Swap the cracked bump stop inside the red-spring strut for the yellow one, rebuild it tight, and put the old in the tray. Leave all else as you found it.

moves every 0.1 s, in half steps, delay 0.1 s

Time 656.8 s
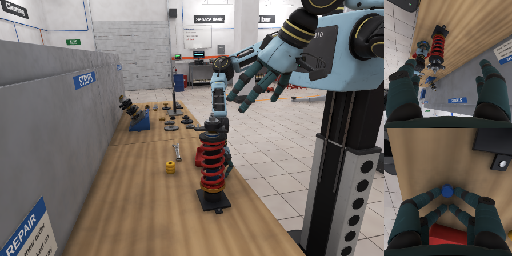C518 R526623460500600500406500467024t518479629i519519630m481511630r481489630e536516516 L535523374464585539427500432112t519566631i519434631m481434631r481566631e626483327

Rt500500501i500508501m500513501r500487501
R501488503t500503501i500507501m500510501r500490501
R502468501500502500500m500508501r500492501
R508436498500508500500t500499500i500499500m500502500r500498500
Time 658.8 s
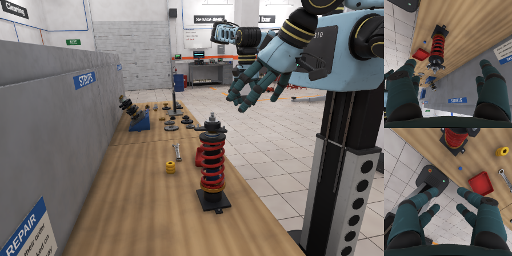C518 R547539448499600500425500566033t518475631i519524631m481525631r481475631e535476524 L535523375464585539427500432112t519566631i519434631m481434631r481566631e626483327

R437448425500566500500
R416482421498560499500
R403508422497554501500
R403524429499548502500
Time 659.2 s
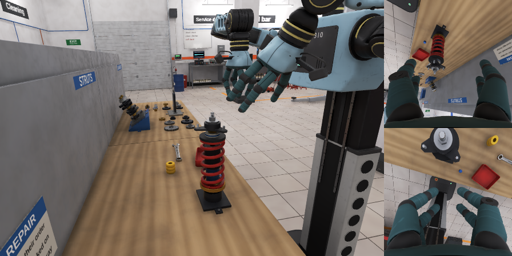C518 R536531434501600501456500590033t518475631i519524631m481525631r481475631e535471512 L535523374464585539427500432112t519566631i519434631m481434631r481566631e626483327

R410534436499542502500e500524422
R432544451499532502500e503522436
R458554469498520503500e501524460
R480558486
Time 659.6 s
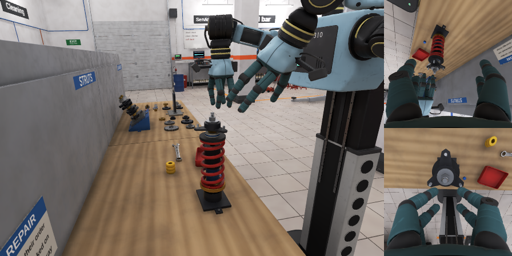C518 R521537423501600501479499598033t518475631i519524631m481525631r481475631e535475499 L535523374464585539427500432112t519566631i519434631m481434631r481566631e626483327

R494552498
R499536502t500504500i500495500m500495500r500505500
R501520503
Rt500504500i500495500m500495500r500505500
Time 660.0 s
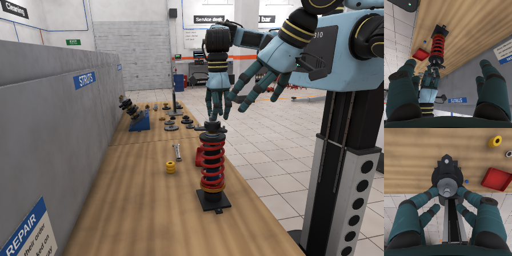C518 R519546422500600500481500598030t518477631i519523631m481523631r481477631e535479497 L535523375464585539427500432112t519566631i519434631m481434631r481566631e626483327

Rt500504500i500495500m500495500r500505500
Rt500504500i500497500
Rt500508498i500487496m500487496r500513496
Rt500502500i500499500m500499500r500501500
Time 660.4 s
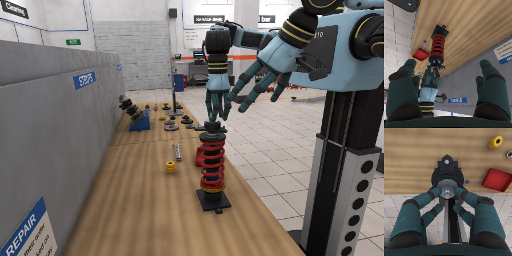C518 R519546422500600500481500598020t518482631i519518631m481517631r481483631e534480497 L535523374464585539427500432112t519566631i519434631m481434631r481566631e626483327

Rt500509497i500485494m500486494r500515494
Rt500521490i500468482m500471483r500529483
R503500502t500532479i500455463m500458465r500542465
R503502502t500530481i500458466m500467472r500533472
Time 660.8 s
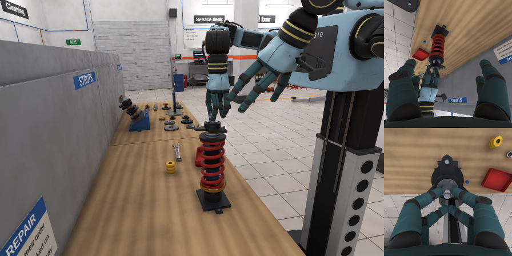C518 R519546422500600500481500598013t518484630i519513630m481505627r481495627e534480497 L535523374464585539427500432112t519566631i519434631m481434631r481566631e626483327

Rt500529483i500459469m500468475r500531475
R502500504t500527485i500460470m500470477r500530477
Ri500460471
Rt500526486m500471478r500529478
Ri500461472
R501500506500486500500i500461473m500472479r500528479
R500500510500460500500i500462473
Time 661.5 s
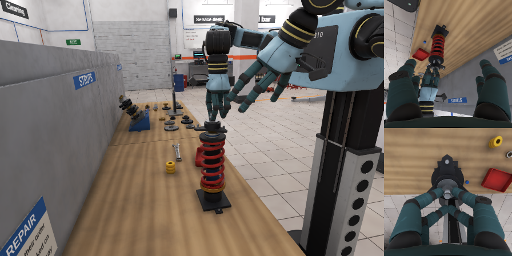C518 R519547422500600500480500598012t518485629i519513630m481505626r481495627e534480496 L535523374464585539427500432112t519566631i519434631m481434631r481566631e626483327

R497500515500426500500t500525487m500472480r500528480
R493500517500394500500i500462474
R489500519498372499500e495512514
R485500519498362499500e496510509
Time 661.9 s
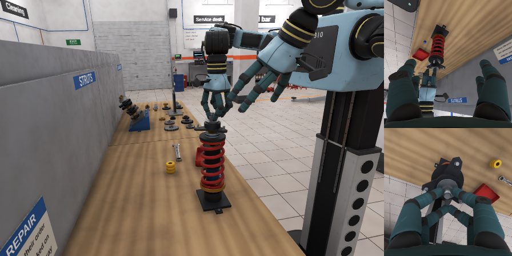C518 R518547424500600500437500578012t519485629i519513630m481505627r481495627e534481498 L535523374464585539427500432112t519566631i519434631m481434631r481566631e626483327

R481500514500360500500i500463475m500473481r500527481e498510503
R479500510500360500500t500524488e498514499
R479500505500358500500e500510493
R480500501500358500500i500464476m500474482r500526482
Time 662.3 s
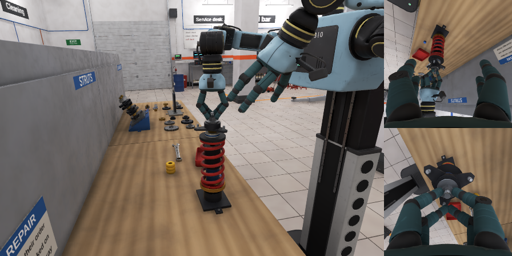C518 R515546425500600500400500503012t519485629i519513630m481505627r481495627e533483500 L535523374464585539427500432112t519566631i519434631m481434631r481566631e626483327

R481500496500358500500
R483500493500360500500t500523489i500465477m500475483
R486500488499360502500r500525483e503512478
R489500485499360502500e505506475
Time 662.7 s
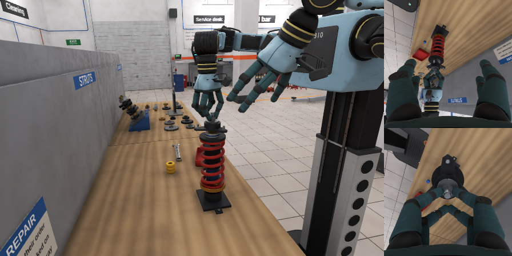C518 R511546424501600500434500425012t519485629i519513630m481505627r481495627e533486498 L535523374464585539427500432112t519566631i519434631m481434631r481566631e626483327

R494500484499358502500e504508469
R498500482502358501500e508510471
R502500482500358500500e508506471
R507500483499358502500t499522490i501466478m500476484r500524484
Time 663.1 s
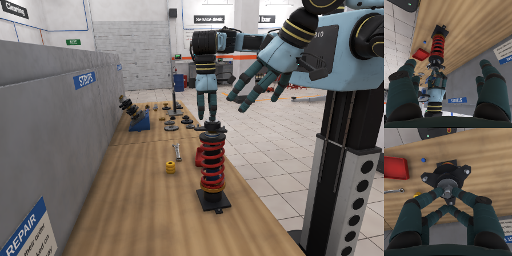C518 R510546420500600500514500401012t519485629i519513630m481505627r481495627e534487494 L535523374464585539427500432112t519566631i519434631m481434631r481566631e626483327

R512498486499358502500
R515498489499358502500
R517500492499360502500e502500489
R519500496499360502500t500520490i501467479m500477485r500523485
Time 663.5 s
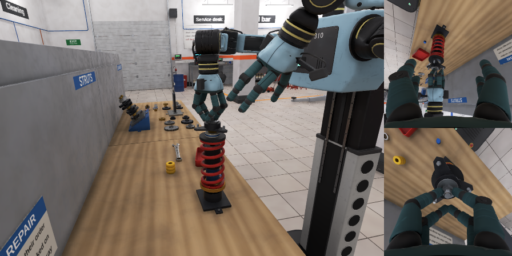C518 R512546417500600500585500448012t519485630i519514630m481505627r481495627e535488491 L535523374464585539427500432112t519566631i519434631m481434631r481566631e626483327

R522500500499358502500t500520491i501467480m500478486r500522486
R521500505500358500500i501468481
R519500508500370500500t500519491i501468481m500479486r500521486e498502506
R515500510500392500500e498496506
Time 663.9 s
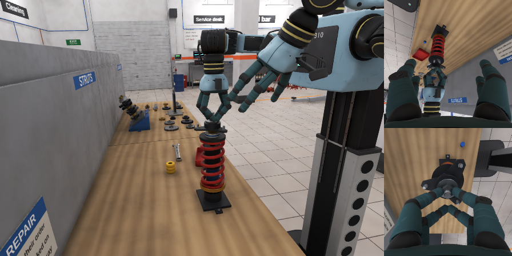C518 R516546416500600500595500531012t519485630i519514630m481505627r481495627e535489491 L535523375464585539427500432112t519566631i519434631m481434631r481566631e626483327

R510500510499424502500t500510496i500483492m500489494r500511494e497500508
R505500506499458502500t500501500i500500499m500500501r500500501e498504506
Rt500498500i500502500m500502500r500498500e499502497
Rt500496500i500504500m500504500r500496500
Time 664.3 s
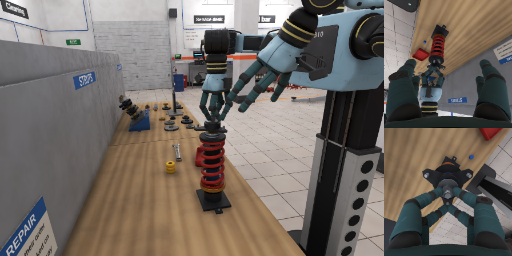C518 R518546417500600500573500568015t519485630i519516630m481506628r481494628e534488493 L535523374464585539427500432112t519566631i519434631m481434631r481566631e626483327

Rt500495500i500503500m500504499r500496499
Rt500497500m500503500r500497500
Rt500499500
Ri500502500m500507502r500493502
R502498501500514500500t500499501m500509503r500491503
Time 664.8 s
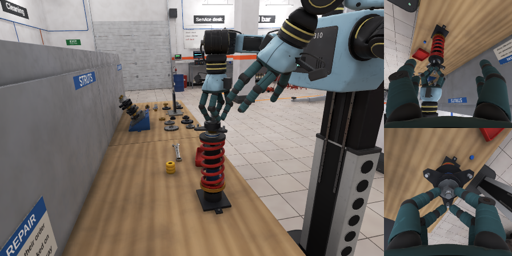C518 R517546417500600500573500568023t519480630i519519630m481510627r481490628e534488493 L535523374464585539427500432112t519566631i519434631m481434631r481566631e626483327

R497498501500540500500t500498501i500502501m500510503r500490503
R492498497500574500500
R486500495500606500500
R482500498500628500500i500501500m500503500r500497500e505498486
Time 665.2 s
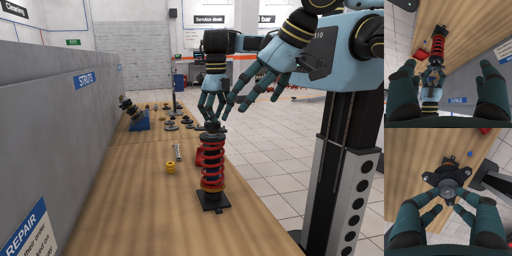C518 R517546417500600500586500552026t519479631i519521631m481519630r481481630e535488492 L535523374464585539427500432112t519566631i519434631m481434631r481566631e626483327

R480498501500638500500m500502500r500498500e504496491
R479498505500640500500e503494495
R480500511500642500500e502498501
R483500515499642502500e499496504
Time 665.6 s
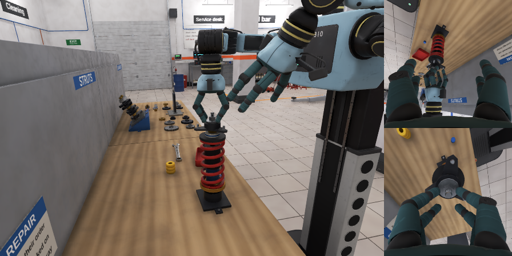C518 R513546416500600500596500473027t519478631i519522631m481522631r481478631e535488490 L535523374464585539427500432112t519566631i519434631m481434631r481566631e626482327

R486498520499642502500e497496512
R491498523500640500500e497492515
R495498525500640500500
R500498524500640500500
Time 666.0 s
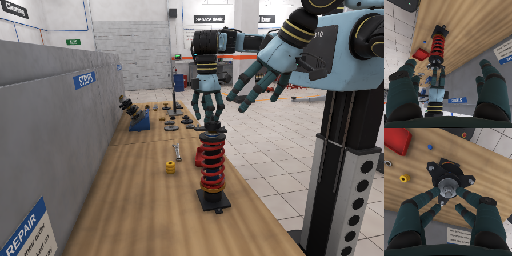C518 R510546419500600500541500409028t519478631i519522631m481522631r481478631e535487492 L535523374464585539427500432112t519566631i519434631m481434631r481566631e626483327

R503498524500640500500
R509498523498642499500e495494521
R514500522498642499500e496488519
R518498520500642500500
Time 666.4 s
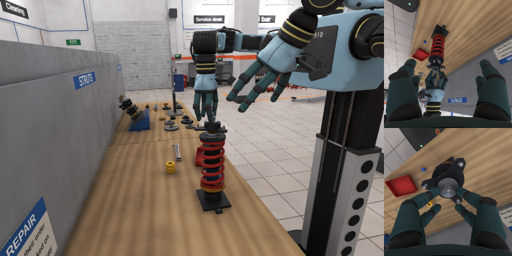C518 R510546423500600500457500410028t519478631i519522631m481522631r481478631e534486496 L535523374464585539427500432112t519566631i519434631m481434631r481566631e626483327

R520498516500640500500
R521498512500640500500
R524500507500640500500e500492507
R523500501500642500500e502484497
